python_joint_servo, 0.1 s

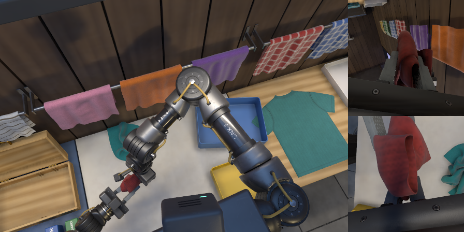R joints 96 -5 -109 114 -59 -3 95, 344 55 272, -7 16 -98, 93 38 0, 12. L joints 9 54 -65 127 4 7 -172, 329 85 281, 37 -93 -4, 87 34 37, 28. Torso joints 880. Camera 111 17 1284, 38 -17 -91, -39 -92 0
right.servo_j([1.678, -0.093, -1.904, 1.985, -1.035, -0.053, 1.659])
right.gripper.move(0.012)
left.servo_j([0.153, 0.940, -1.128, 2.225, 0.064, 0.115, -3.007])
left.gripper.move(0.028)
torso.move(0.880)

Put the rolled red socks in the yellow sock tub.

right.servo_j([1.678, -0.093, -1.904, 1.986, -1.036, -0.053, 1.659])
right.gripper.move(0.009)
left.servo_j([0.149, 0.947, -1.127, 2.225, 0.066, 0.121, -3.007])
